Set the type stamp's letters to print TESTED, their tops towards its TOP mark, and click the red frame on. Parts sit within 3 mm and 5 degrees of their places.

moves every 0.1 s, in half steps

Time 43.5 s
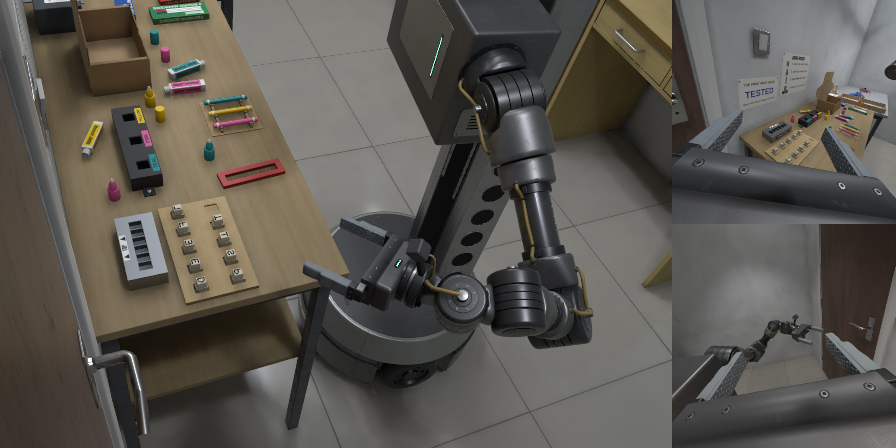C550 R533646508527507404404494472110e478675610 L524697404412507546547513587110e628728400

hold
B504500494
B513500480
R496500501 L496500501 B522499466
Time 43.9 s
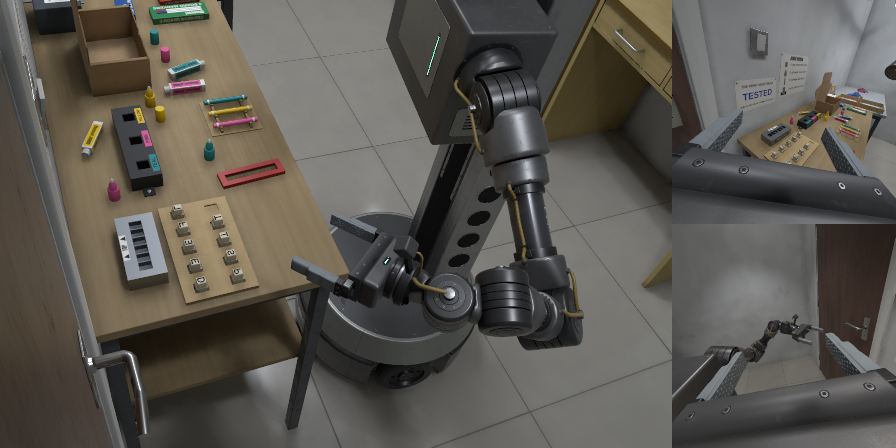C550 R530645509524507403403493476110e477675613 L517696406413506549550513586110e623729399

B525499461
B519499470
hold
hold
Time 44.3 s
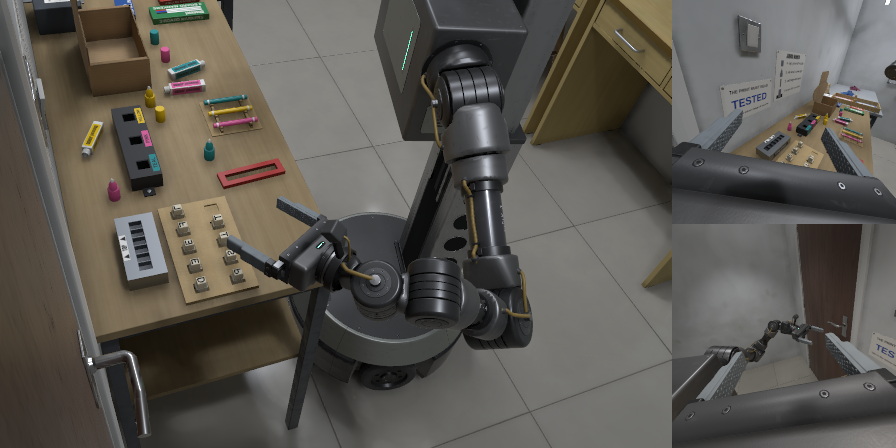C550 R519646514517507402402494483110e476675622 L499697412417507556556513582110e602728397

hold
hold
hold
R493502503
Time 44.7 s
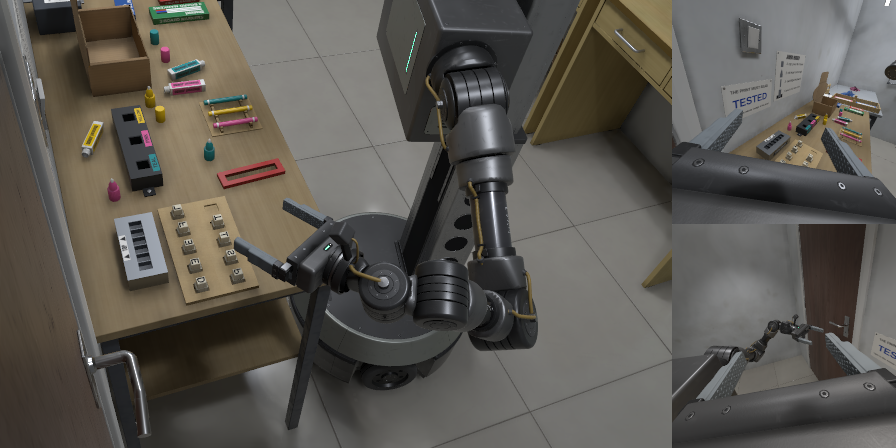C550 R520646514517507402402494482110e476675621 L500697412417507555556513582110e603728397

hold
hold
L502500498
hold
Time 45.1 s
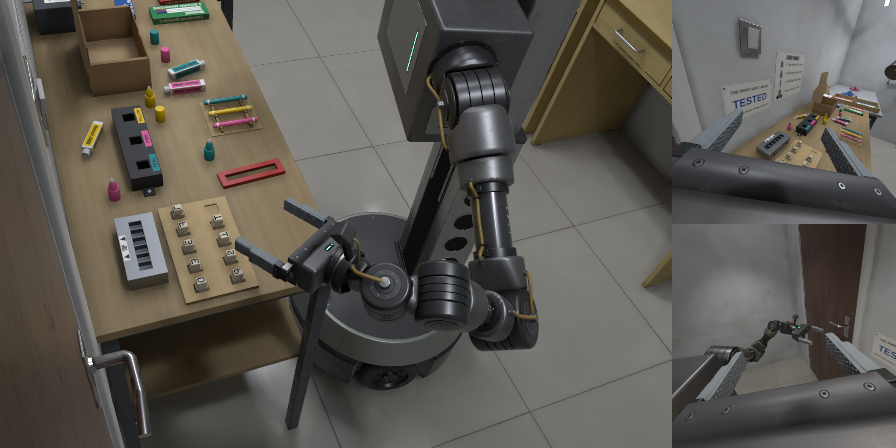C550 R520646514517507402402494482110e476675621 L501697412417507555556513582110e603728397

L498500502500500500460
L497506505501496496460
L496516509500492490460
L490534520500484480460
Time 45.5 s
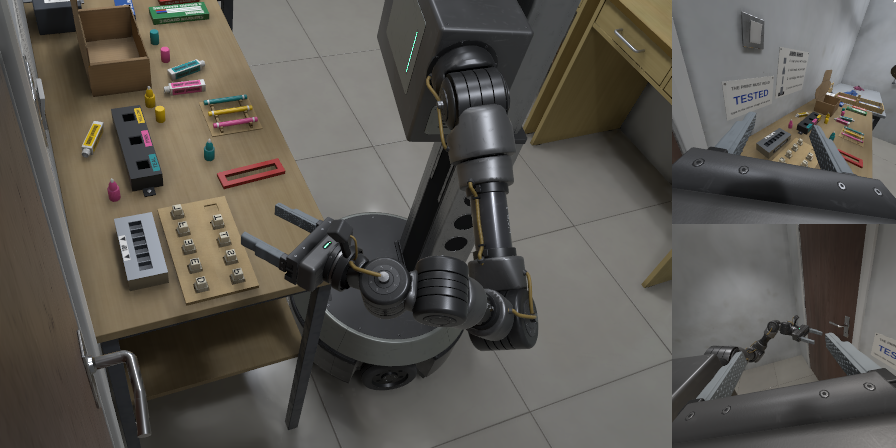C550 R520646514517507402402494482110e476675621 L500699413415511552553510584068e604729397

L481550533499474467469
L475568542499464457500
L474580548498458451500
L476580548500458451500
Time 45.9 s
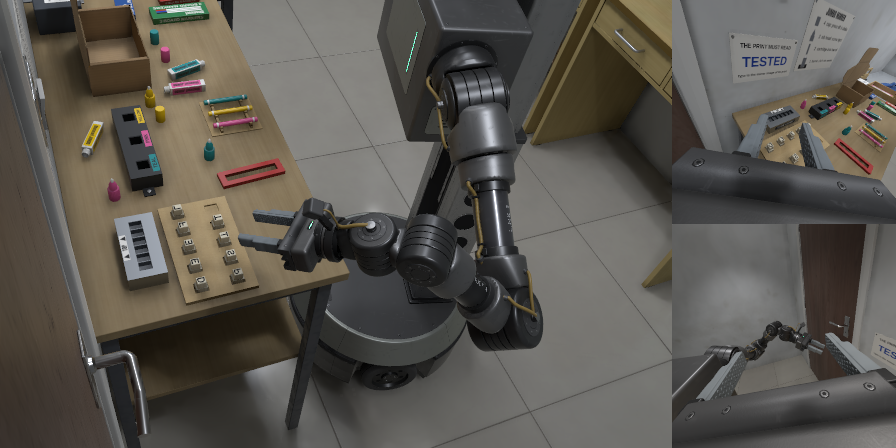C550 R520645514517507402402494482110e476675621 L494713422412538530531497595044e603726395

L481570543499462455500
L484562538498466461500e451360439
L488544526500476471500e462348449
L495532513500482480500e473348462
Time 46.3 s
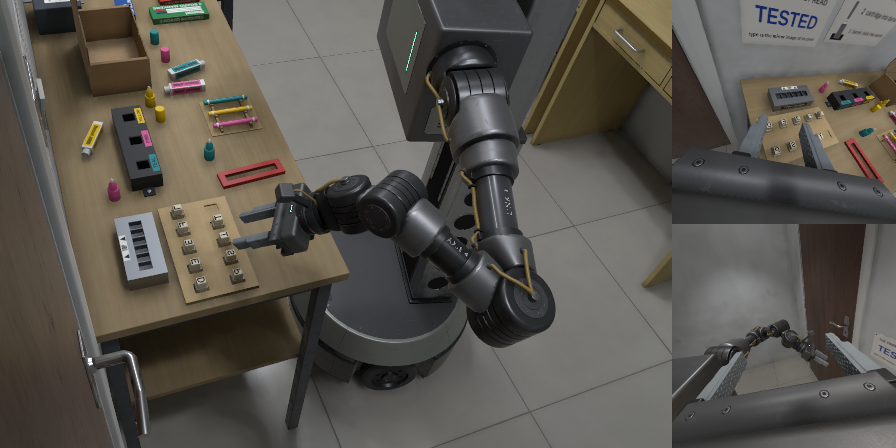C550 R520646514517507402402494483110e476675621 L491724429419557513511493599044e595701384

L502520500499484485500e478338477
L499520506499488485500e461322492
L493518515500490488500
L490528529503492484500
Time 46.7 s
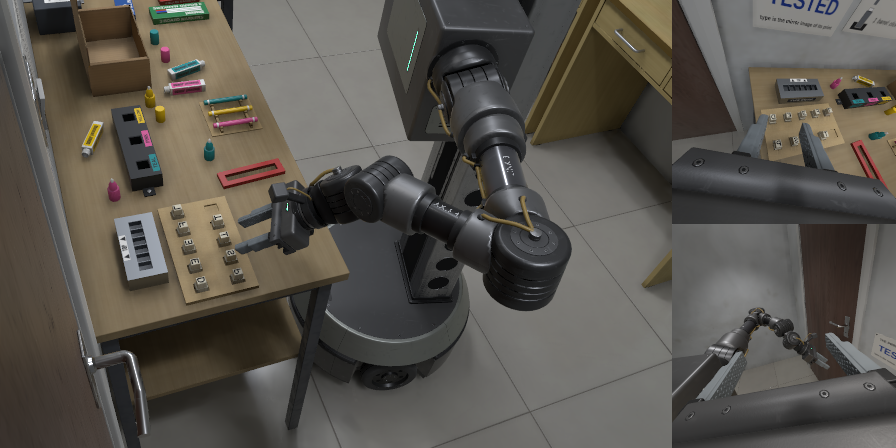C550 R521645513517507402402493482110e476675621 L491729430425566505500492600044e588670382

L489526524501490484500
L493522515501488486500e419428528
L494536521501482478500e375416552
L491552533499472467500e321408583
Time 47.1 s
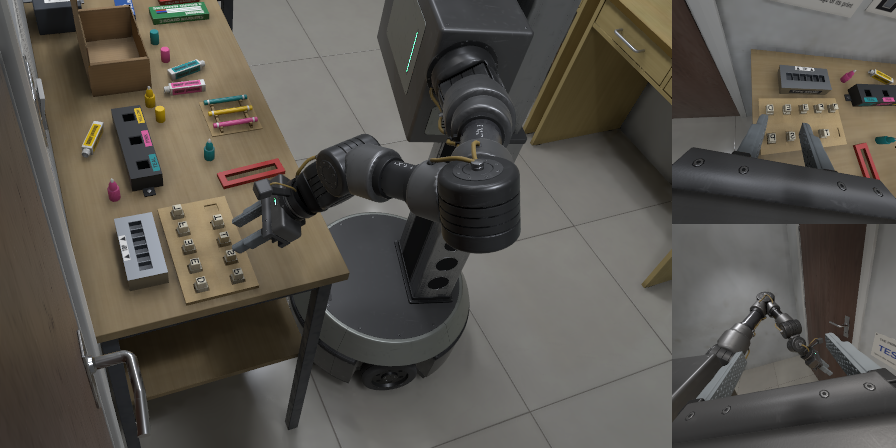C550 R521645513517507402402493482110e476675621 L490736435435576498488492599044e567650388

L485562542498468461500e299422613
L484564546500466461500e324458619
L490560539501470465500e364488604
L497550524501478476500e413514564
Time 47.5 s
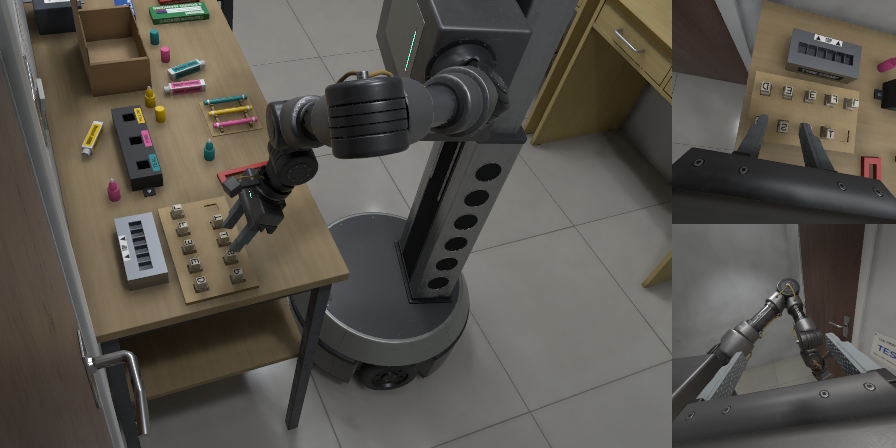C550 R520646514517507402402494483110e476675621 L487749443458590486466498594044e531640410

L500534510501488486500e455528527
L501520504e483522505
L500510502e494512501
L500504500500500500500e498504500
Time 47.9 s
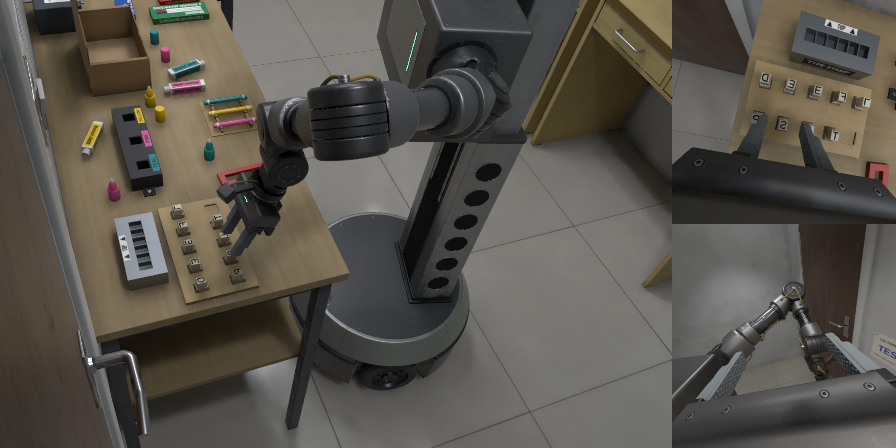C550 R520646514517507402402494482110e476675621 L487753444462591485462500593044e525644414

Le500500500
hold
hold
hold
hold
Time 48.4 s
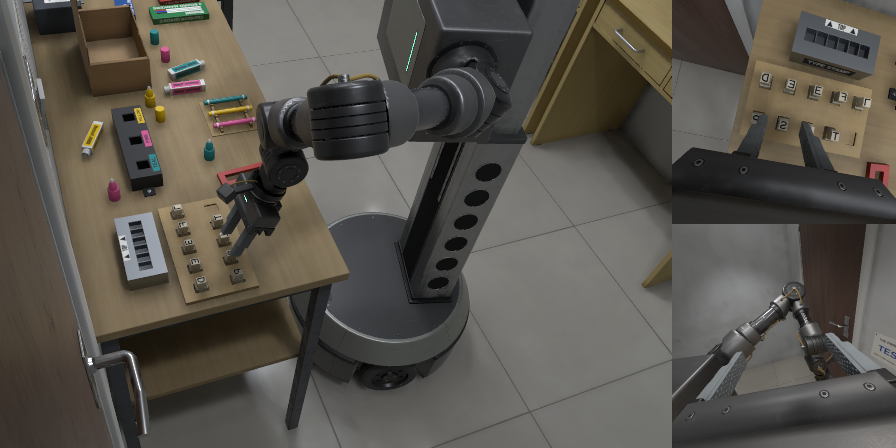C550 R520646514517507402402494482110e476675621 L487753444462591485462500593044e525644414

L506492493
L512486484
L521476468
L529468457
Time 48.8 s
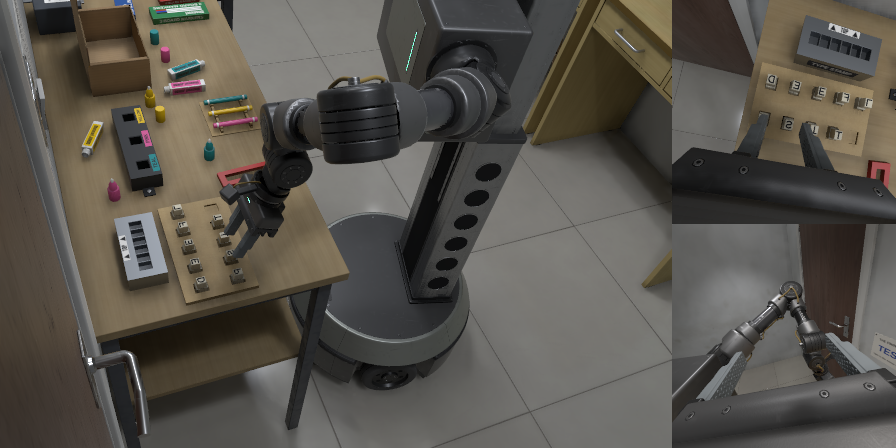C550 R520646514517507402402494482110e476675621 L489750441462591485462500593044e530642410

L533460448
L536460444
L536460446
L533464450e585504456
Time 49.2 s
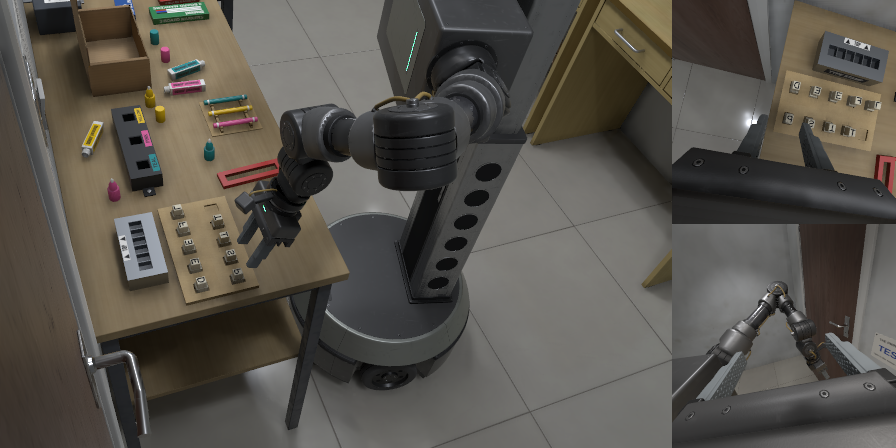C550 R520646514517507402402494482110e476675621 L496742430462591485462499593044e548640399

L524472462e563506470
L515482475e541506482
L506490489e520502492
hold
